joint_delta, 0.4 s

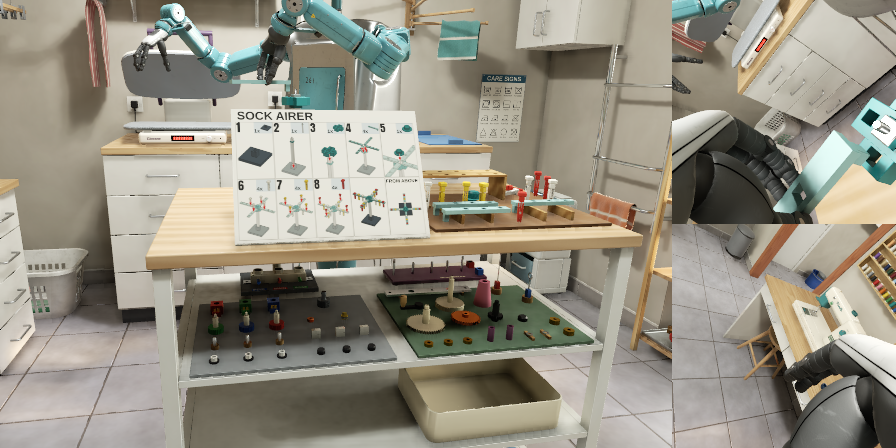R joints 13 71 32 98 74 -96 -2, 389 -552 1240, 0 0 -100, 100 0 0, 96, tips 15 -12 123, 21 106 124, 4 106 125. L joints 78 28 -48 78 98 -94 -71, 512 120 1209, 25 -10 -96, 41 91 1, 19, tips 15 -29 124, 24 -63 125, 6 -63 125. Torso joints 428. Base. Camera 1560 1115 1208, -78 -56 -27, -59 81 2

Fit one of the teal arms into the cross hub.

R499499500500499500499500 L486519485524500527504485t501485496i499507498m500507497 T501
